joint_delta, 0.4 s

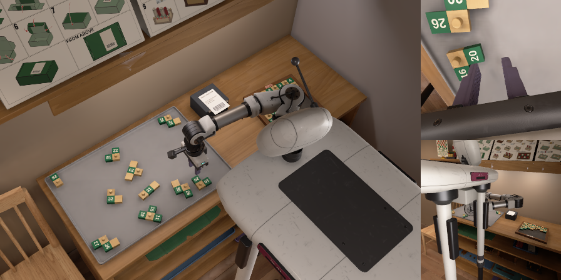R joints 63 98 -84 143 -80 87 -6, 528 45 62, 0 0 -100, 100 -8 0, 31. Torso joints 562. Base. Camera -222 616 1593, 44 -37 -82, -62 -78 3

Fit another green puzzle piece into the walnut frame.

R501500503504501499502500 B495501500
